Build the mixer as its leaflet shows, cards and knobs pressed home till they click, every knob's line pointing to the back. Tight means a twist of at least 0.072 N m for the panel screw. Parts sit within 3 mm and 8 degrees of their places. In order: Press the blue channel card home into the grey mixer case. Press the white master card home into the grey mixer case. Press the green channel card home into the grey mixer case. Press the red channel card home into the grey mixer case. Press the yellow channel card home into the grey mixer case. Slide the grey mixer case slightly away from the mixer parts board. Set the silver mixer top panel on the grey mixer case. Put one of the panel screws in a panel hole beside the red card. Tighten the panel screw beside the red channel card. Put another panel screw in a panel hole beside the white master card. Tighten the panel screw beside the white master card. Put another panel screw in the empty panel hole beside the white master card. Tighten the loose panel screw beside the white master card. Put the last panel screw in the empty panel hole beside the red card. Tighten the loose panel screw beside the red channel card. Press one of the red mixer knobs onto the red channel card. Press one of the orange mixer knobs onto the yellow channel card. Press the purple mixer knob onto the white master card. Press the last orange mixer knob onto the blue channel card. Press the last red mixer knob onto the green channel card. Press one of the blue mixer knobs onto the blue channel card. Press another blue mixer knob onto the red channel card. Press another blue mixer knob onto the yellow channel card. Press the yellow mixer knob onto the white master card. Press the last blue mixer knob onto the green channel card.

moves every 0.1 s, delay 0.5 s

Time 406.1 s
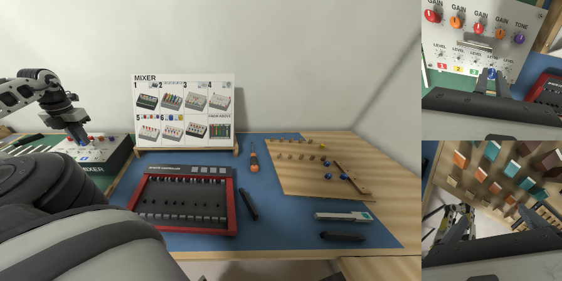C538 R616558206500600500577500436110e596522140 L380584347500600500600500499018e383536275 E540537

L500519500
L500517500
L500516500
L500515500
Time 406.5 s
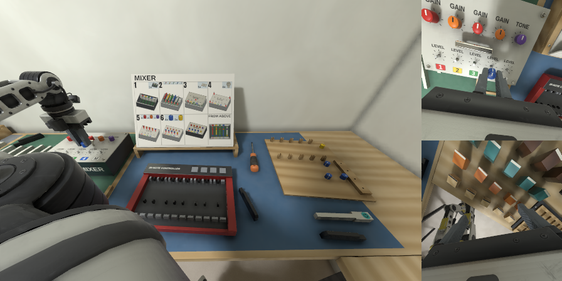C538 R616558206500600500577500436110e596522140 L380587347500600500600500499018e383536275 E540537

hold
hold
hold
L500505501e500503501
